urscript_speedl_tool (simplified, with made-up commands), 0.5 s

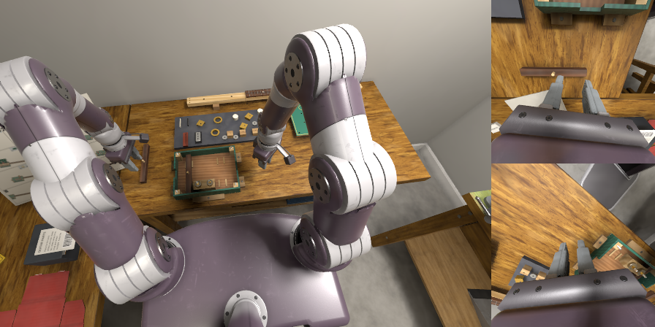R 69 671 368, -1 100 0, -60 -1 -80, 20. L -399 680 371, 1 100 -1, -3 -1 -100, 38. Base. Camera 782, 0 88 48, 100 0 0

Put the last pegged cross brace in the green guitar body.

right: speedl(in_tool([0.102, -0.122, 0.001, 0.00, 0.00, 0.00]), a=5)
right: rq_move(202)
left: speedl(in_tool([-0.013, -0.061, 0.004, 0.00, 0.00, -1.48]), a=5)
left: rq_move(152)
set_base([0.000, 0.000, 0.000])
